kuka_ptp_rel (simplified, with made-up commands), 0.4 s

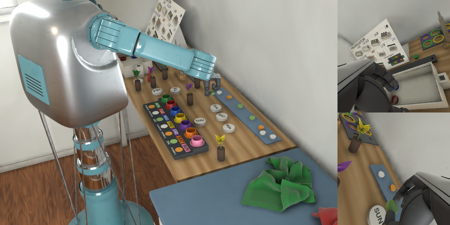R joints 61 46 -90 92 30 -46 65, 521 -238 82, 0 0 -100, 100 9 0, 10, tips 17 29 106, 18 63 108, 6 44 69. L joints 19 57 -8 112 45 -77 28, 471 400 243, 0 0 -100, -100 -8 0, 47, tips 15 -16 125, 21 -78 126, 4 -78 126. Torso joints 413. Base. Camera -688 -1311 983, 56 64 -52, 72 -69 -8

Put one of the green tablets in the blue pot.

R: PTP_REL {A1 -5.14, A2 2.84, A3 -1.51, A4 18.85, A5 -12.31, A6 -13.03, A7 12.89}
R: GRIP(7.4)
L: GRIP(47.0)
